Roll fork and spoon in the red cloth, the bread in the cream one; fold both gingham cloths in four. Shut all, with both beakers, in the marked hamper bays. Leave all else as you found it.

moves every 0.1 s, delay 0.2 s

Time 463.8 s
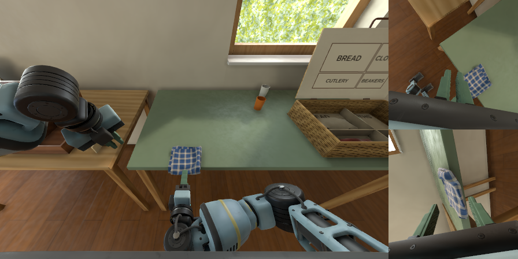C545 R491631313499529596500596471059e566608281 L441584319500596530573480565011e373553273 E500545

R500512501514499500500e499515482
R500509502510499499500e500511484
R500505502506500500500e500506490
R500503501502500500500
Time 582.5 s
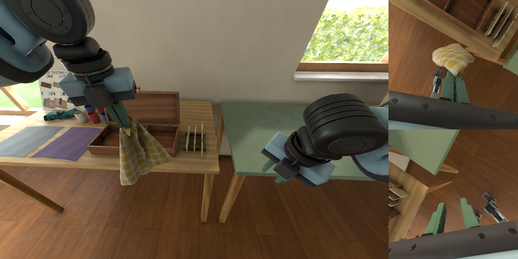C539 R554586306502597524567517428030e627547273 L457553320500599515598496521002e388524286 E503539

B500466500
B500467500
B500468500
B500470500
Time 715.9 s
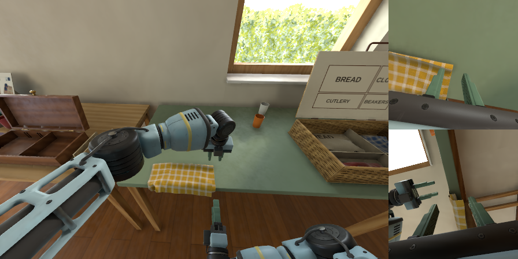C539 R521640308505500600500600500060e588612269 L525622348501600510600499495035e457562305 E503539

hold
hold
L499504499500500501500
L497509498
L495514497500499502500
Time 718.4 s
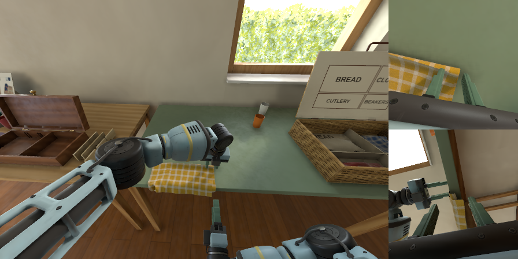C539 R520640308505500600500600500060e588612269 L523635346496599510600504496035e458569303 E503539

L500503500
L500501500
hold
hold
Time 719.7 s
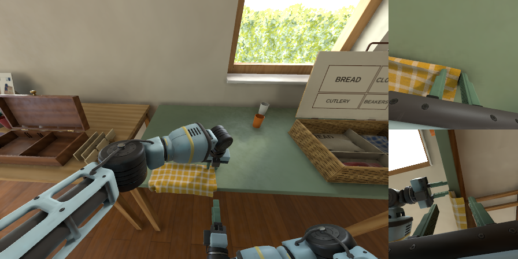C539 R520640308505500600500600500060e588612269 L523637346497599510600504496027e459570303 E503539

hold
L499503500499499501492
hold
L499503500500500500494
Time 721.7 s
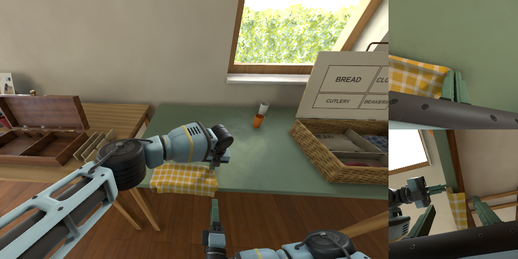C539 R519642308505500600500600500074e588615266 L523636345496599510600504496002e458569303 E503539

R494504500e498506493 L499504492
R496503500e498505493 L499504494
R497503500e499505493 L499504495
hold
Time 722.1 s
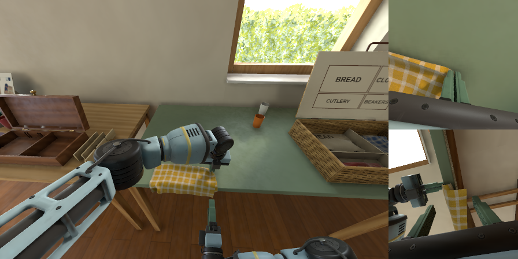C539 R516643308505500600500600500074e586617263 L523636342496599510600504496002e456570303 E503539

hold
hold
hold
hold
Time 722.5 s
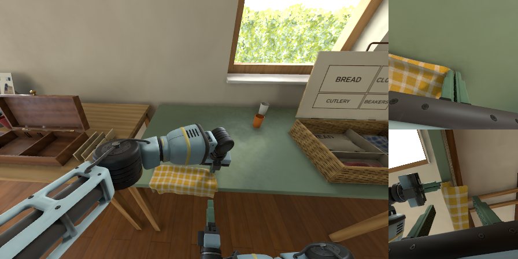C539 R515644308504500600500600500074e586618261 L523636341496599510600504496002e455570304 E503539

hold
R500500505500500500506
R500499510e502501497
R501499516e503502494
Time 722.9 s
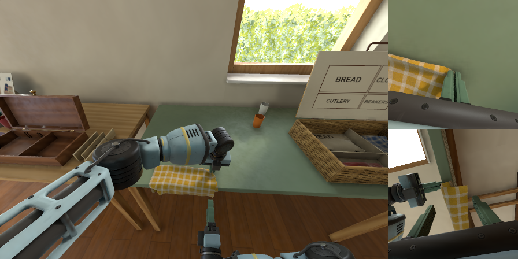C539 R515644308504500600500600500074e586618261 L523636341496599510600504496002e455570304 E503539

R501499518
R501498520
R500498520499500501500
R501499517
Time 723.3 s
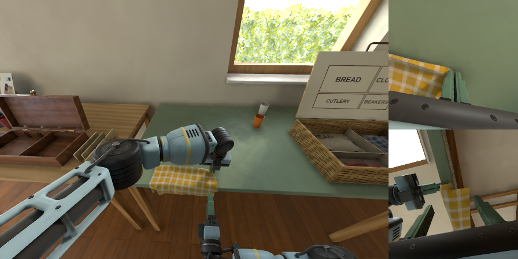C539 R516643314505500600500600500080e587619260 L523636341496599510600504496002e455570304 E503539

R501499512
R500500506
R500500502
hold
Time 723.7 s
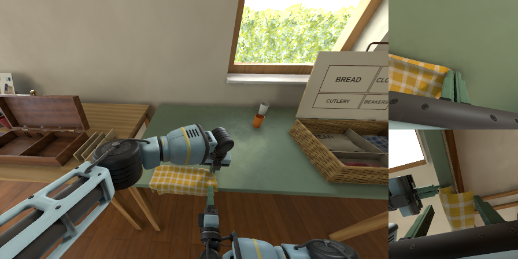C539 R516643321505500600500600500080e587617263 L523636341496599510600504496002e455570303 E503539

hold
R500500502
R500500504
R500500505
R500501506
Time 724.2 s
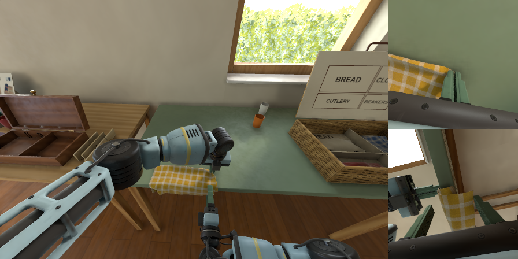C539 R516643322505501600500600499080e587617263 L523636341496599510600504496002e455570303 E503539

R500501506
R501500506
R501500506501500499496
R501500506
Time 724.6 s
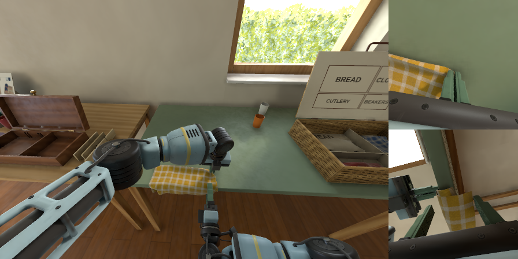C539 R516643324505500600500600500080e587617263 L523636341496599510600504496002e455570303 E503539

R500500506500499500500
R500499505500499500494
R500499501500500500500
R500498498
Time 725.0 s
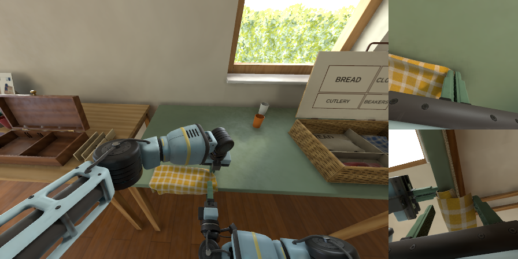C539 R516643327504500600500600500076e587616264 L523636341496599510600504496002e456570303 E503539

R499497496
R500497495500500500490
R500497495e501499502
R500497495
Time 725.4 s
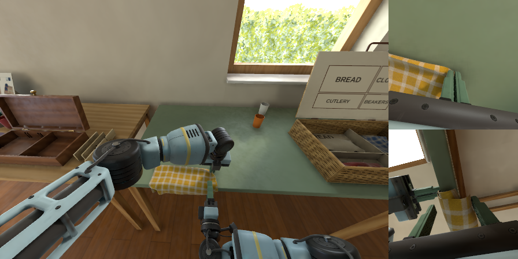C539 R516642326504499600500600501070e587616264 L523636341496599510600504496002e455570304 E503539

R500497495
R500498495
R500497496
R500497497
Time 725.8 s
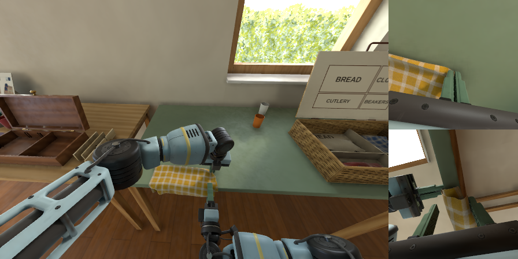C539 R516640324504499600500600501060e587616264 L523636341496599510600504496002e455570303 E503539

hold
hold
hold
hold
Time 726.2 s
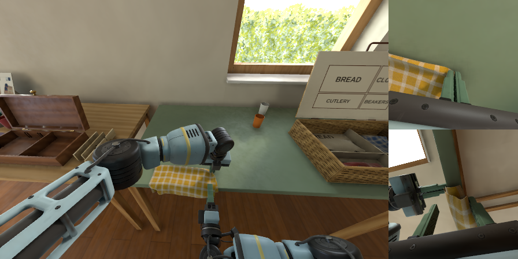C539 R516639323504499600500600501060e588616264 L523636341496599510600504496002e455570303 E503539

R500500500500500500497
R499499500499500500500
R499497499499500500495
R500496499
R501497498500500500494
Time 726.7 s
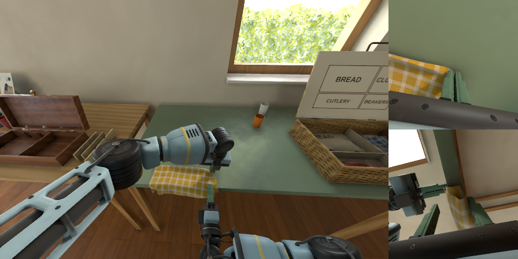C539 R516639322504500600500600500052e588616264 L523636341496599510600504496002e455570303 E503539

R500497497
R500497496
R500498497
R500499498
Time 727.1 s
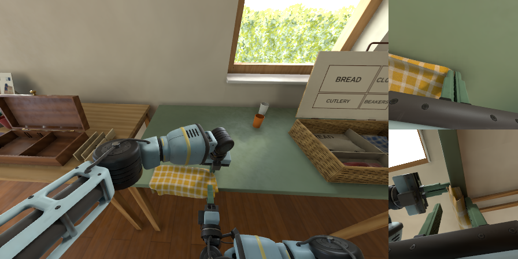C539 R516637321504500600500600500046e588616264 L523636341496599510600504496002e455570303 E503539

hold
hold
hold
R500500500500500500494
R500499499
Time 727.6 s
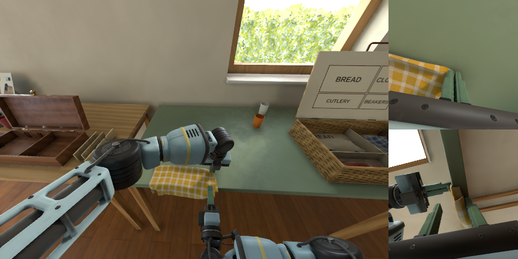C539 R516637320504500600500600500046e589616264 L523636341496599510600504496002e455570304 E503539

R500498498500501500495
R500497497
R499497498500500501496
R500498501
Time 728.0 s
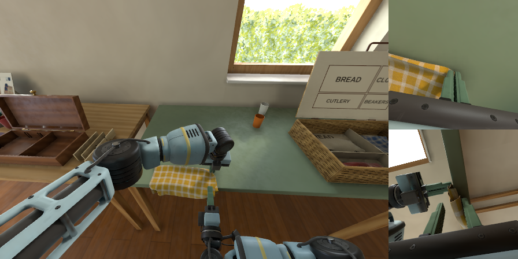C539 R516636320505500600500600500035e589616263 L523636341496599510600504496002e455570303 E503539

R500499504
R500499506
R500500505
R500500504
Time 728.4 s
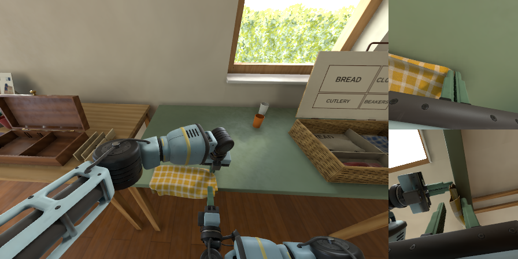C539 R516635320505500600499600500031e589616264 L523636341496599510600504496002e455570304 E503539

hold
R500500501
hold
hold
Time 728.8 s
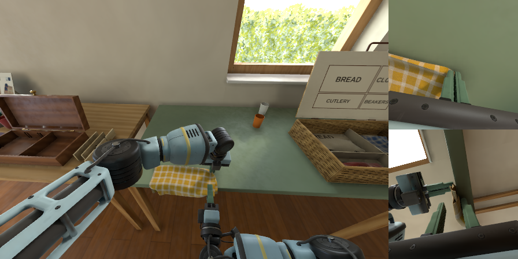C539 R516635322505500600500600500031e588615264 L523636341496599510600504496002e455570304 E503539

R501501501500500500487
R501503501500500499469
R501504501
R500505500
R500504500
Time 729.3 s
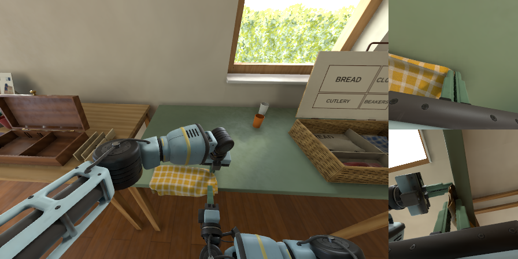C539 R516636322505500600500600500011e589615264 L523636341496599510600504496002e455570304 E503539

R500503500
R500502500
hold
hold
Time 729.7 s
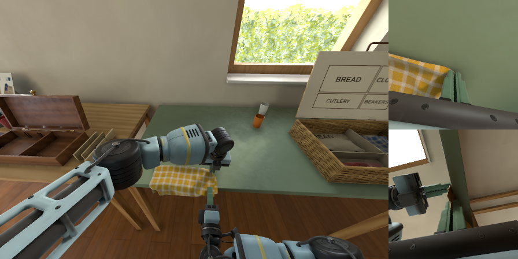C539 R516637322505500600500600500002e588616264 L523636341496599510600504496002e455570303 E503539

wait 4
R500496501500500496500e500496505 L499500499499500499500
R499492501500500492500e500494508 L498496499500500497500
R497487501499500489500 L496491500501500495500
R497483500499500486500 L496486501502501494500
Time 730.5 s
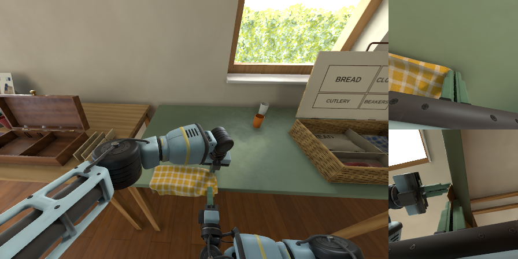C539 R516636322504500600504600500002e588615264 L523635341497600510600503496002e455570304 E503539

R497482500499500485500 L495485501501501495500
R497484500500500484500 L494486501500500495500
R495486501500500484500 L493487502500500496500
R493489501499500484500 L492488501499501497500
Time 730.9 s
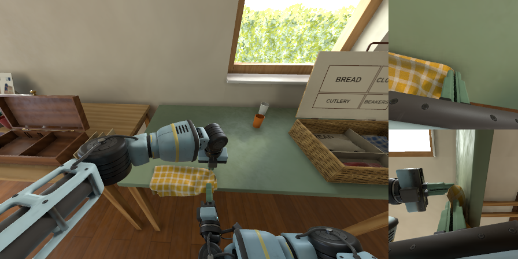C539 R515630322504500600522598499002e588613268 L521630341504599512600496495002e448568305 E503539

R492490500499500485500 L491488501499501497500
R492490500499500485500 L490488501499500497500
R491490501499500484500e493500502 L489489501499500497500
R490491501499500484500e492502501 L488490501499500497500
